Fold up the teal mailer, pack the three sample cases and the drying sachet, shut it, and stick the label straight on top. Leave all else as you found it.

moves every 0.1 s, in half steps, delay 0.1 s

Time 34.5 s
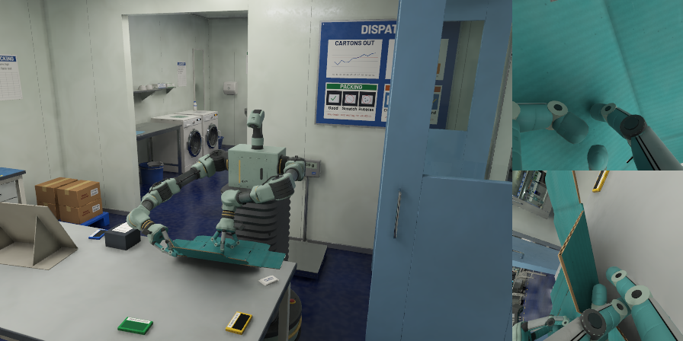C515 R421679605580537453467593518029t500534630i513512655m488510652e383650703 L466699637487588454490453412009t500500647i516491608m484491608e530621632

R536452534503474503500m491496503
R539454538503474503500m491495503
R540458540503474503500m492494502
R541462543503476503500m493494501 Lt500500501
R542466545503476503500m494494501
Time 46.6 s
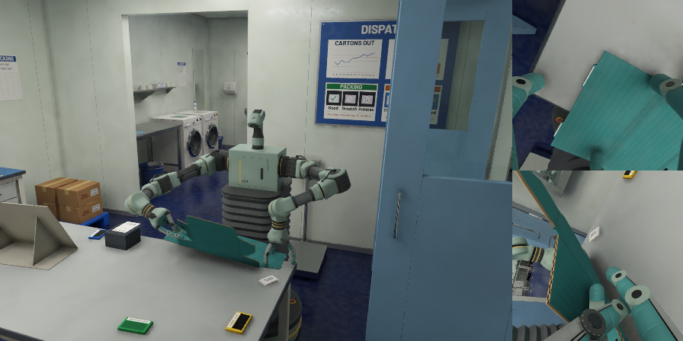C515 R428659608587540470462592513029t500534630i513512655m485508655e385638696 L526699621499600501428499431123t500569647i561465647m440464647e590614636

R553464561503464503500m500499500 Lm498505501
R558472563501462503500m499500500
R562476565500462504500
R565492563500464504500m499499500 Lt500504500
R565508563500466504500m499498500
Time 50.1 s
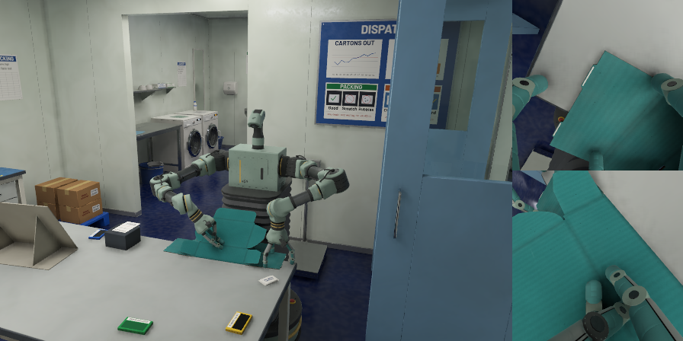C515 R464688637566575497425567500025t500536628i514511656m493500647e385641697 L526700621501600501428501431123t500570646i558467647m440463645e588614636

R491478496505498483500t500497503i497502499m476533508
R486452497503498473500m478533508
R482426501501498466500t500499501i500501500m476531507
R480402502500496463500i502500501m481523504
R464386494499496461500m483516502
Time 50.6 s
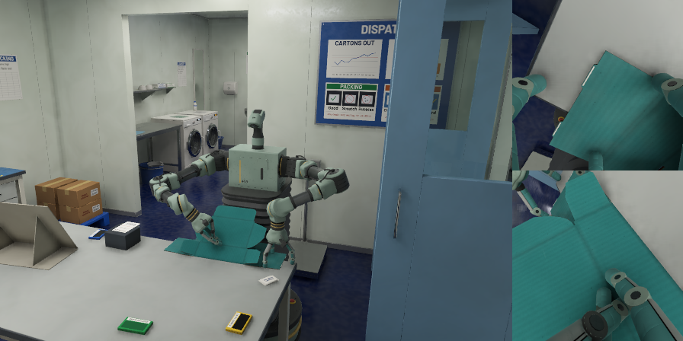C515 R463681637576565499435576501039t500533630i511513655m481525655e383642699 L526700621500600501428501431123t500570646i559466647m440462645e589614636

R443376481499496461500m487508500 Lm500503502
R410382467499496465500m492501501
R379394457499500471500m496496501
R362416445500512478500m504489501
R355438438500526485500m511485501
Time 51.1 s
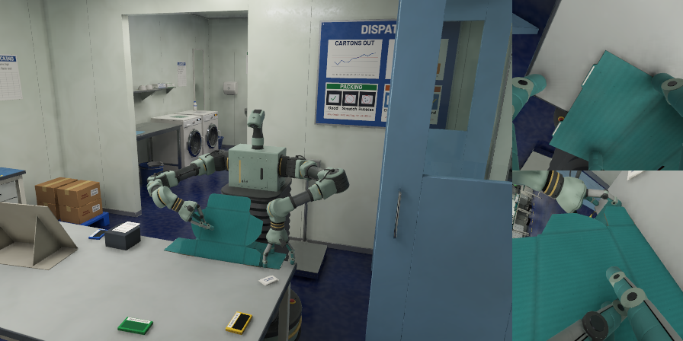C515 R449660632588547500453588500050t500533630i513513656m466533657e381637700 L526700621500600501428501431123t500570646i559466647m441462645e589614636

R357470432500542489500m514481499
R360502429499554493500m512484499
R367530428499558493500m509488498
R379546431498556495500m506493498
R415540450498540495500m504496499
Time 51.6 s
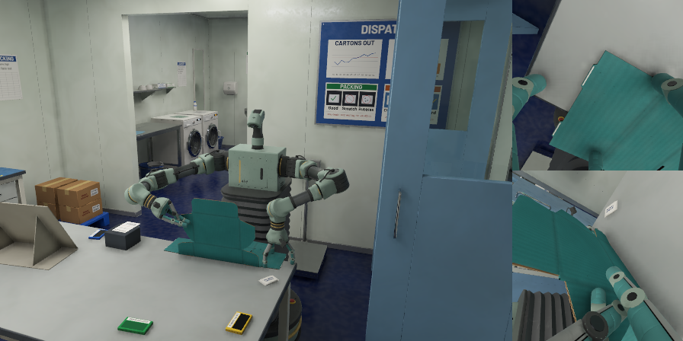C515 R422656618588541475461591511032t500533630i513513656m482510656e379637703 L526700621500600501428501431123t500570646i559466647m440462645e589614636

R452526469499524497500
hold
hold
hold
R502498501
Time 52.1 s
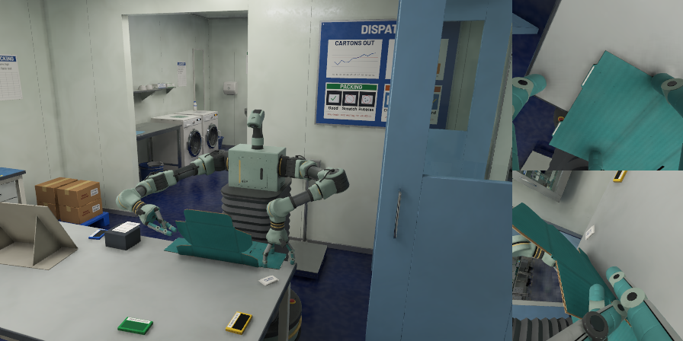C515 R413661613584539463464592516030t500533630i513513656m484508656e379639703 L526700621500600501428501431123t500570646i559466647m441462645e589614636

R497498501 L508526506
R474498506 L508500506
R443498513500502500500 L507468505497494492500
R408498525507506503500 L501436503496468494500
R390500537516514504500 L493410497497440497500
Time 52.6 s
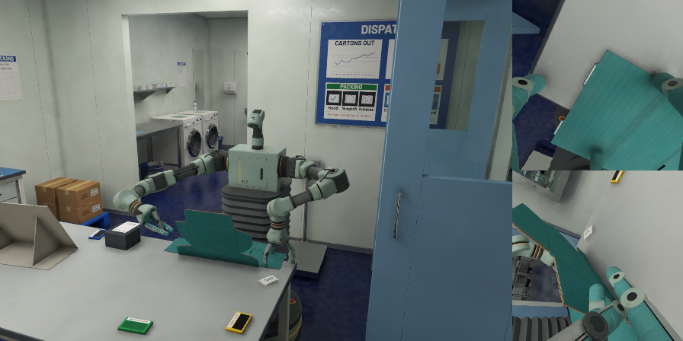C515 R407661613584540462464592517030t500533630i513513656m485508656e379637704 L527698621502600501430503429123t500570647i559466647m440465647e589612636

R408502549533526509500e470462537 L484410496498420499500t500501500i501499500m499500500
R442506556549538514500e454460563 L483430495497410501500t500501500
R478512558564548518500 L482450492497406501500
R502516559576558520500 L482460491497398501500e484490496
R516520561584564522500 L481466488498392504500
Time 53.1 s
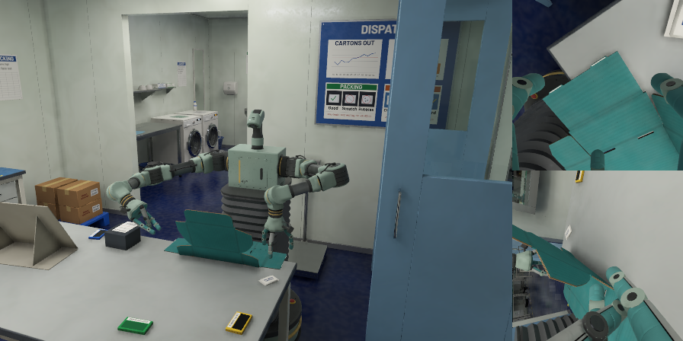C515 R395664622570559459465578552030t500533630i513513656m485508656e371630715 L523684620502600500479501402124t500570647i560465647m440465647e589607637

R522520561589568521500 L480466490498386504500
R525520560590570522500 L480470490498396504500
R526520558590570524500 L487480495499426502500
R520518551580562522500
R513512536556544517500 L498494499
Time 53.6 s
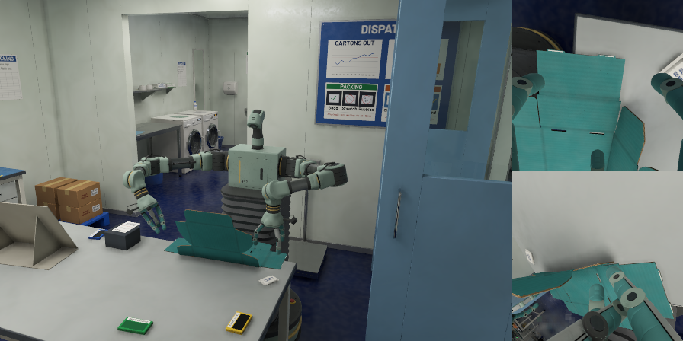C515 R398669634545586476490531594030t500533630i513513656m485508656e369619718 L520680618500600500537500407124t500570647i560465647m440465647e587607636

hold
hold
R502498505
L501498503
hold
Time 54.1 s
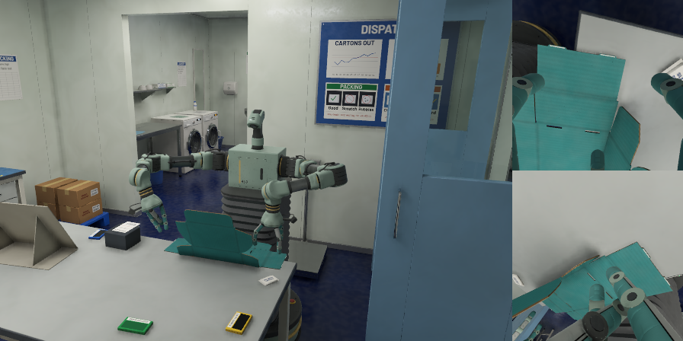C515 R398670636539591484499518598030t500533630i513513656m485508656e370616717 L520679618500600500539500408124t500570647i560465647m440465647e587607636

hold
hold
hold
L504500502
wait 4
B493499499
B479497498
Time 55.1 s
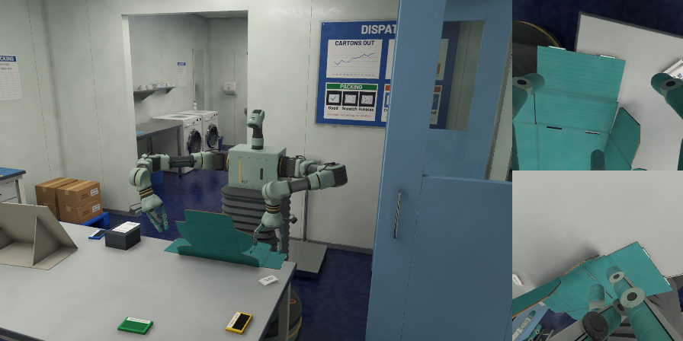C515 R398670636539591484499518598030t500533630i513513656m485508656e370616717 L520680618500600500539500408124t500570647i560465647m440465647e587607637

B462495498
B452494497
B450494497
B458495497
B474497498
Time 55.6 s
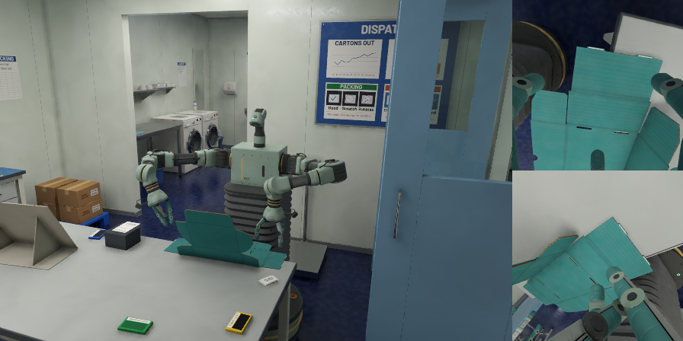C515 R402669659538591483500519598030t500533630i513513656m485508656e374616740 L523679639499600499538500407124t500570647i560465647m440465647e591607657

hold
hold
hold
hold
hold
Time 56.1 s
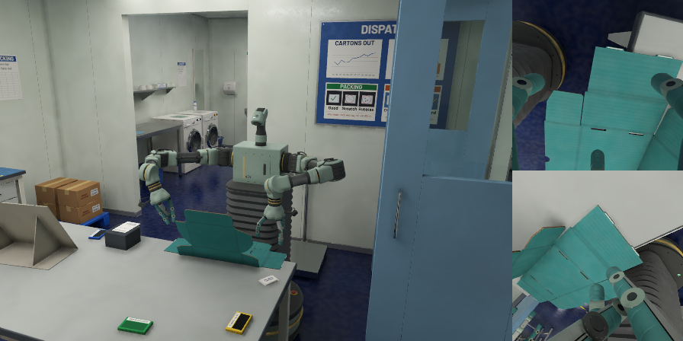C515 R402671659539591484500517599030t500533630i513513656m485508656e375617741 L523681639500600501538501407124t500570647i560465647m440465647e591607659

L504490512
hold
hold
hold
hold
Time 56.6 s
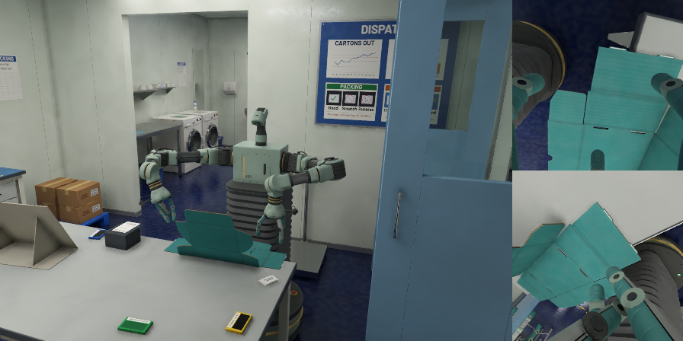C515 R402670661539591483500518598030t500533630i513513656m485508656e375616742 L523680641500600500538500407124t500570647i560465647m440465647e591607659

hold
hold
R503502503 L501502503
R502514501e504518491 L502514501e494518498
R502528501e504530491 L502528501e494530498
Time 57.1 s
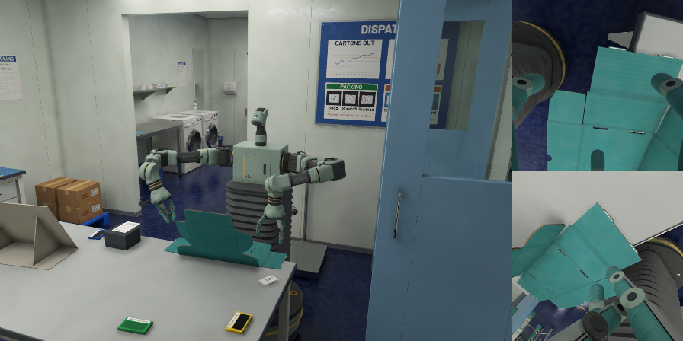C515 R402670661538591483500518598030t500533630i513513656m485508656e374617742 L523680641500600500538500407124t500570647i560465647m440465647e591607659

R502532501e503538493 L502534501e496538498
R501524503 L501526503e496532498
hold
R501502503 L501502503
hold
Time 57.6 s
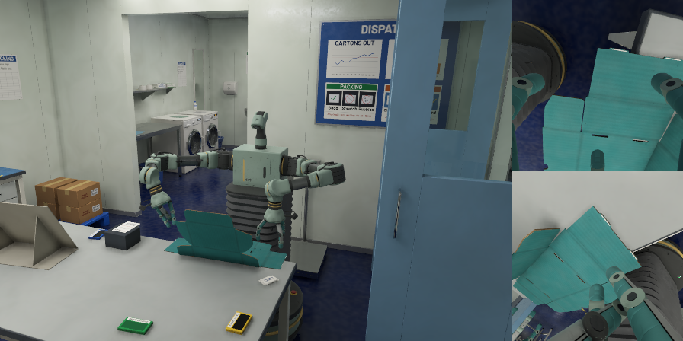C515 R402675661539591484500518598030t500533630i513513656m485508656e374622742 L523685641500600500538500407124t500570647i560465647m440465647e591612659

hold
Rt500499501i501500500m499501500
Rt500480514i512506501m488507501
Rt500448525i533516500m469519500
Rt500418522i544521496m459525496
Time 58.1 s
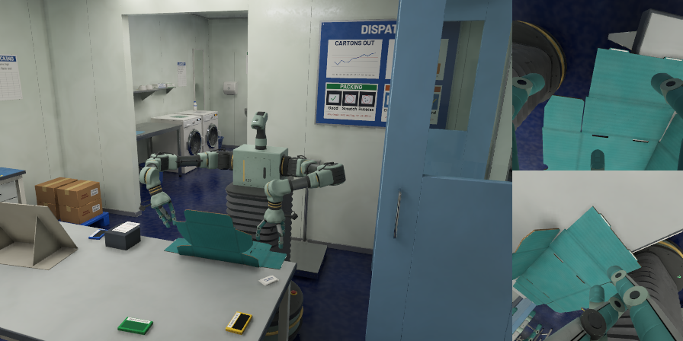C515 R402675661539591483500518598032t500514644i523517657m475514657e374622742 L523685641500600500538500407124t500570647i560465647m440465647e591612659

Rt500408505i542520493m454527490
Ri533517490m468519490
Rt500467492
Rt500485494i511506495
hold
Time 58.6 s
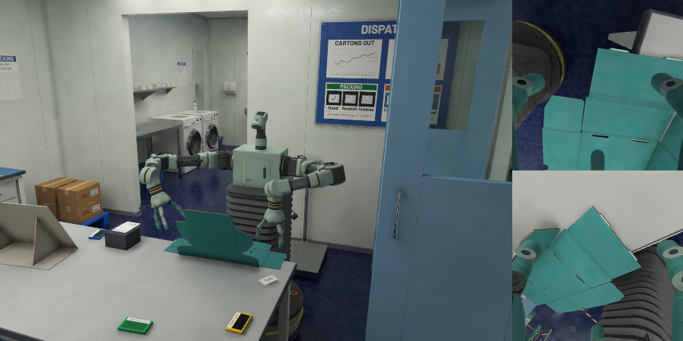C515 R402675661539591483500518598142t500423649i569540647m430540647e374622742 L523685641500600500538500407124t500570647i560465647m440465647e591612659

R511496500503504503500t500502498i497498499m504498499
R539496494509512515500t500513499i490494500m510494500
R574494487518524529500i490494500m510494500
R612494479527538544500t500510500i491494500m510494500
R631492476533546552500t500506500i491495500m509495500
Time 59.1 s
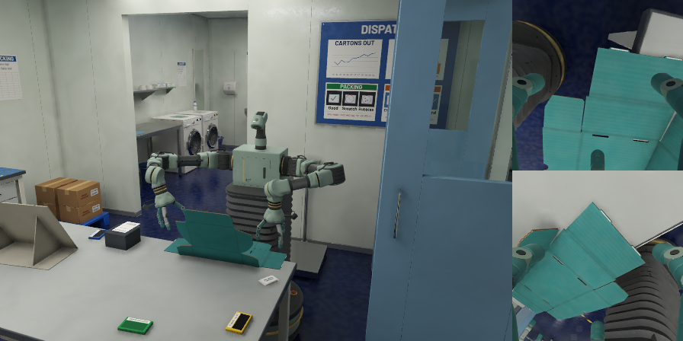C515 R409675660527595487508511599121t500433647i560535647m441534647e377618736 L523685641500600500538500407124t500570647i560465647m440465647e591612659

R627492475531544550500i491495500m509495500
R603494480526538543500t500504500i491495500m510494500
R565494488t500505500i491495500m510494500
R534496497t500507500i491494500m510494500
R513496501502506505500t500508500i490494500m510494500
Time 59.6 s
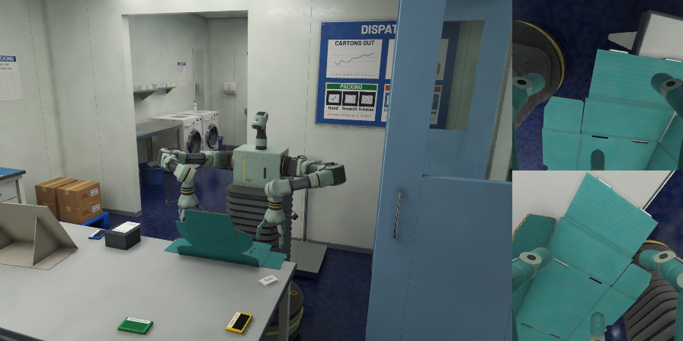C515 R427675656501600499528500596094t500441647i547527647m455526647e392610719 L524685641500600500538500407124t500570647i560465647m440465647e591612659

R503498503t500508500i490494500m510494500
Rt500508500i490494500m510494500
Rt500508500i489494500m511494500
Rt500509500i489494500m511494500
Rt500511500i489494500m511494500
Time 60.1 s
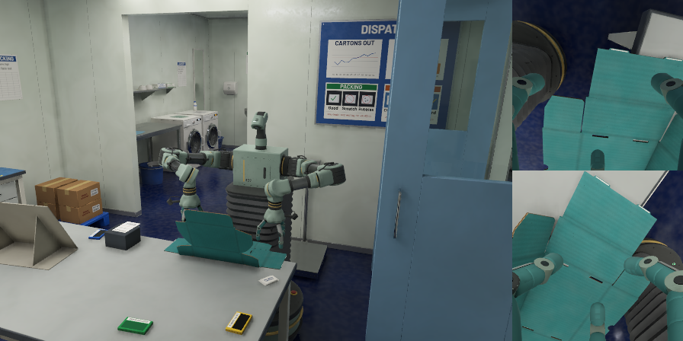C515 R427675656500600500529500596063t500453647i532518647m470518647e392610718 L524685641500600500538500407124t500570647i560465647m440465647e591612659

Rt500512500i489493500m511494500
Rt500512500i493496500m505497500 Lt500505499i505497499m495497499
Rt500513500i494497500m505497500 Lt500518494i517491494m484491494
Rt500513500i496498500 Lt500529487i528484487m472484487
Rt500502499i495497498m505497498 Lt500532483i530483483m470483483
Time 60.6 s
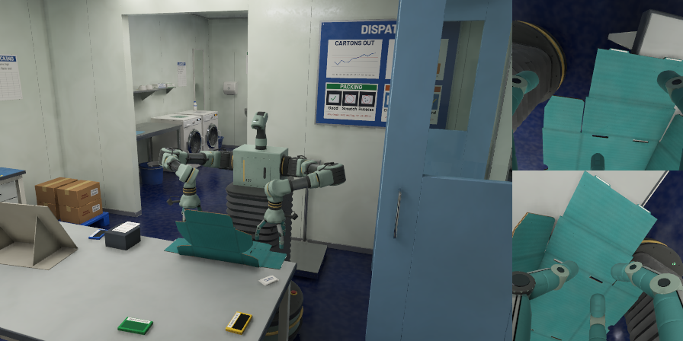C515 R427675656500600500529500596034t500472647i521512647m479512647e392610718 L524685641500600500538500407142t500586642i574457643m426457643e591612659

Rt500502499i494496498m506496498 Lt500521487i521488486
Rt500501499i495497498m505497498 Lt500511491
Rt500503499 Lt500504496
hold
Rt500502499i498499499m502499499 Lm499499499
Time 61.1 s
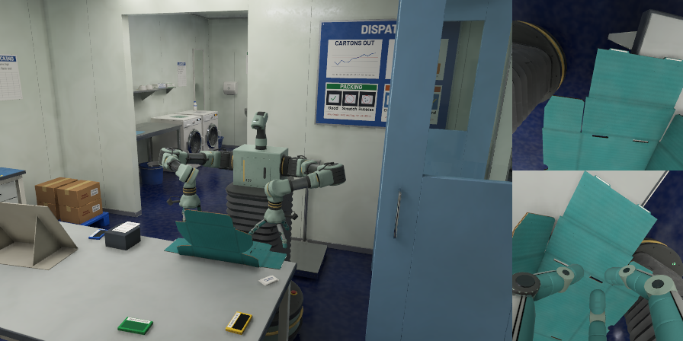C515 R427675656500600500529500596023t500475645i515508645m485508645e392610718 L524685641500600500538500407142t500609627i595445629m405445629e591612659

Rt500505498i494497497m506497497
Rt500502502i504503502m496503502
hold
Rt500498501i504502502m496502502
Rt500501500i503502501m497502501
Rt500501500i502501500
hold
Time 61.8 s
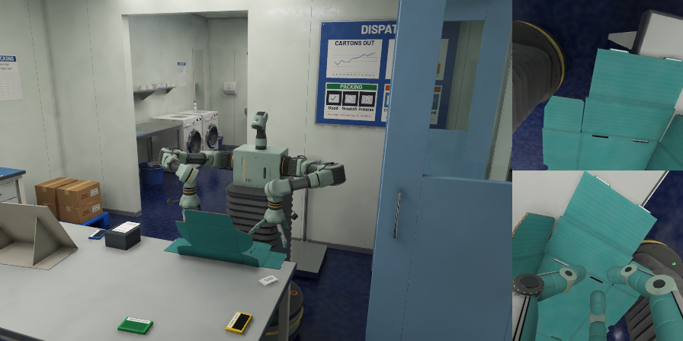C515 R427675656500600500529500596027t500478647i518511646m482511646e392610718 L524685641500600500538500407142t500609627i595445629m404445628e591612659

hold
Rm499500500
hold
hold
R498498504
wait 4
R522500489 L504506528500494500500
R547504476 L508516555500486500500
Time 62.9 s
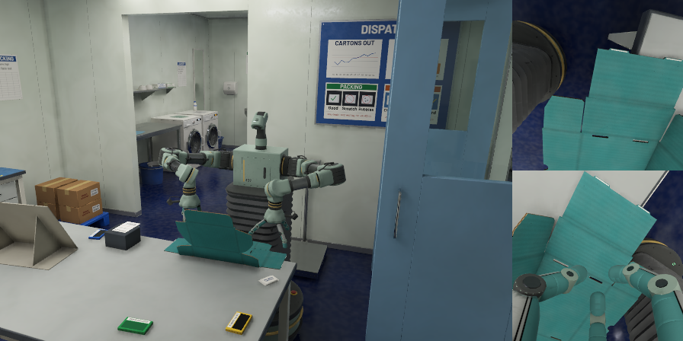C515 R427675656500600500529500596028t500478647i519511646m481511647e392610718 L524685641500600500538500407142t500609627i595445629m404445628e591612659

R581508456 L513528590500478500500
R604512441502498501500 L518538613500472500500
R619514432 L521544632500466500500
R624516430 L522546641500464500500
R618524434 L521546643500464500500
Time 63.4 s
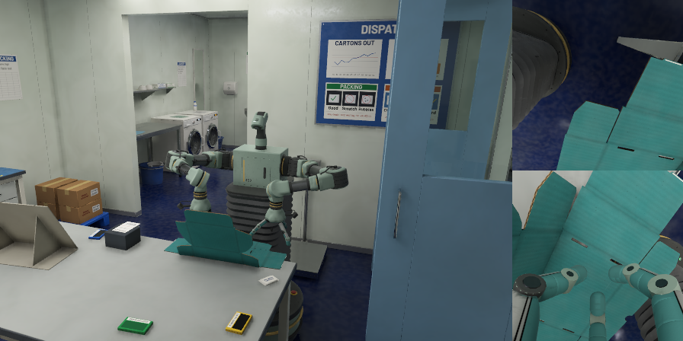C515 R445677646500600501529499596028t500478647i519511646m481511647e407612705 L526692661500600500553500416142t500609627i595445629m404445628e595618660

R607534440 L520548636500466500500e492550494
R578552457 L515558606500474500500e486552492
R550568473 L509572573502482501500
R524582488 L503582540
R508584497 L499586517
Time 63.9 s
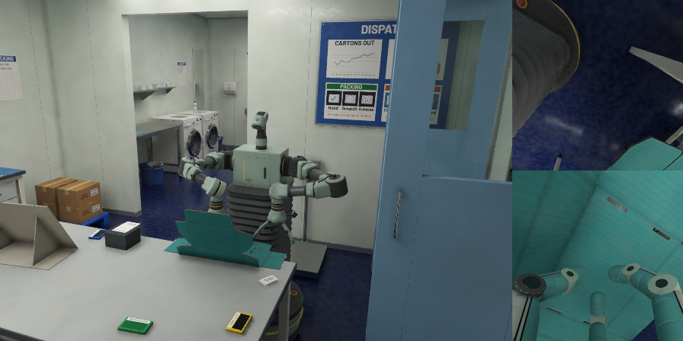C515 R460687637500600501529499596028t500478647i519511646m481511647e422619696 L529704680500600500567500425142t500609627i595445629m404445628e593629659

R502576501 L493578497
R499562502 L484562481
R500550504 L476540469
R498538504 L470516462498500499500
R498526504 L475482466
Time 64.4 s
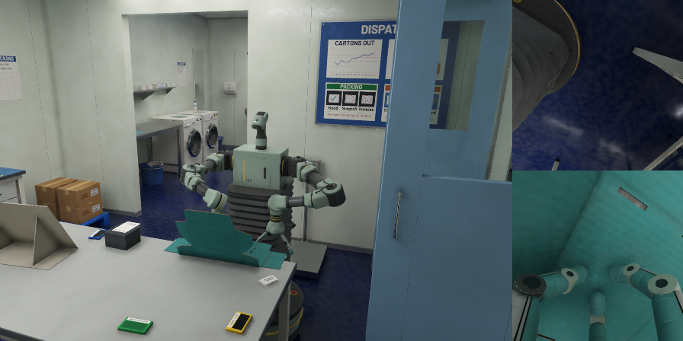C515 R460699637500600500529500596027t500479646i519511646m481511646e423627695 L526716676500600500567500426142t500609627i595445629m404445628e591636658

R498520506 L481452477e486462492
L487438490500492500500
L490440504500486500500m497501498
Rt500499500i501500501 L488446513500478500500m496500497
Rm500501501 L488450519500474500500m495500496
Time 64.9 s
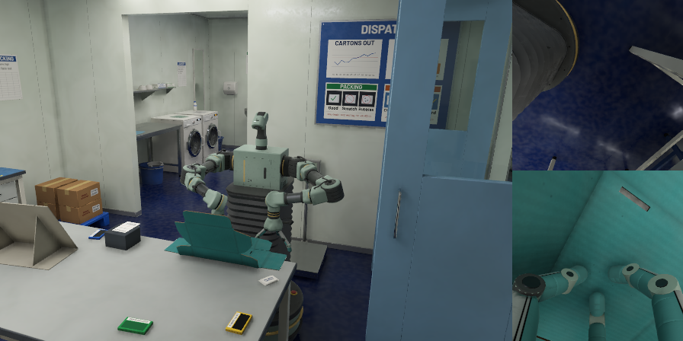C515 R460699637500600499529501596027t500479646i518511646m481510646e423627695 L524708675501600500570499429142t500609627i595445629m408445631e589631657

Rt500499501 L489450517499472502500m494500495
Rt500501500i498499500m502500500 L488452513499474502500
Rt500505499i494497498m506498498 L488454502499480502500m493500494
Rt500507497i491495496m509496496 L489456491m493499494
L490458483m493499494
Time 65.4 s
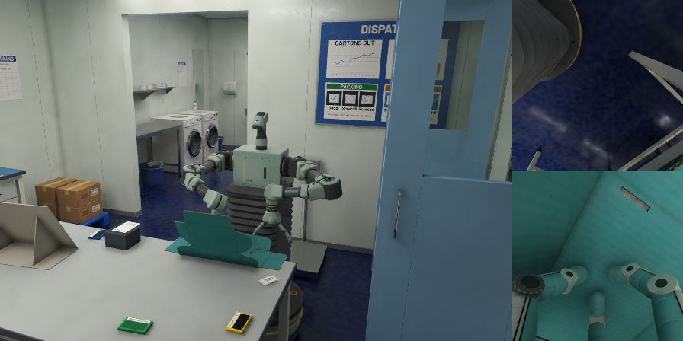C515 R460699636500600499529501596020t500480645i514509644m485509644e423627695 L523700677501600500579499439142t500609627i595445629m406446630e587628656

Ri496497498m504497498 L488460476m493498494
Rt500496503i508504504m493504504 L489464474
L488466471m494499495
Rt500495504i510506505m490506505 L487470469
R500518511t500495504i510507505m490506505 L487472464m496499496
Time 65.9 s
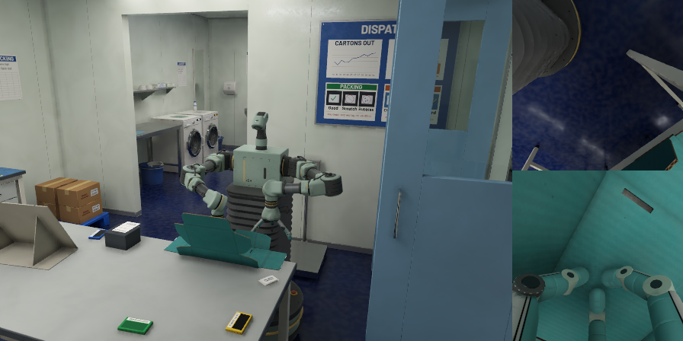C515 R460699636500600498529502596017t500480645i513507644m487507644e422627695 L521694672501600500580499440142t500609627i595445629m403445628e587624656

Ri510507505m490507505 L486478462
Rt500495503i510507504m490507504 L486480460m495499495
Rm491506504 L484486459
Rt500495502i508505503m492506503 L484490459m493499493
Ri508505503 L484496459m492499492
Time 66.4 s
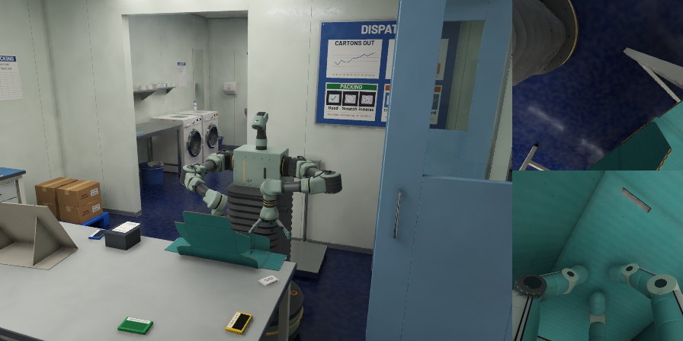C515 R460699636500600499529501596026t500479647i519511646m482510646e423627695 L519692666501600500579499439142t500609627i595445629m407445631e587622656

Rt500495502m492506503 L485500457m491499492
L487504458m491499492e490498498
Rt500495502i507505503 L488510461m489499491
L488510467m489499491
Rt500494502 L490512472m489499491
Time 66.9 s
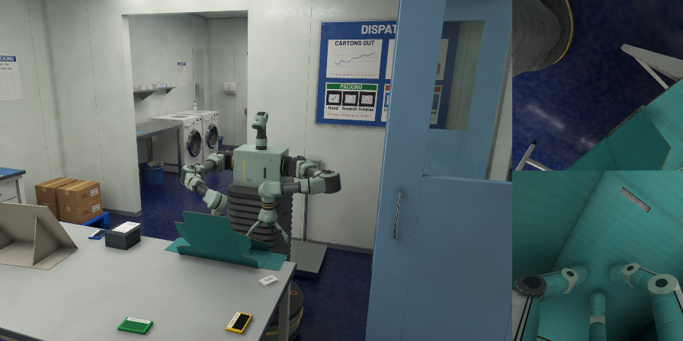C515 R460699636500600499529501596027t500479647i519511646m481511646e423627695 L517693658500600500579500439142t500609627i595445629m405445629e585621656

L492512477m491499492
L492512482
L493514484m495499495
Rm492506503 L493514484m496500496
L493514484m497500496
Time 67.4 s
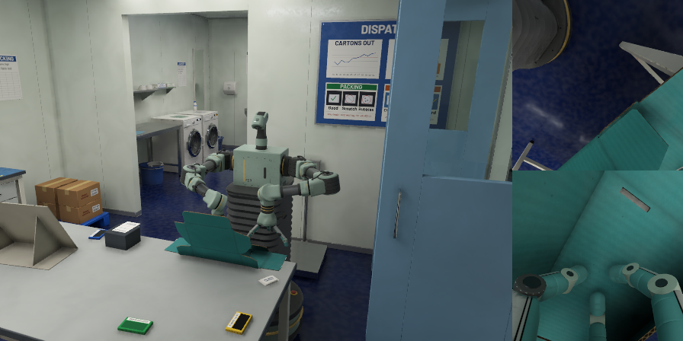C515 R460699637500600499529501596028t500478647i519511646m481511646e423627695 L516696655499600499579500439142t500609627i595445629m402444626e584623656

L493514484
Ri507506503 L496514488m497500496
Rt500494501 Lm495500495
hold
hold
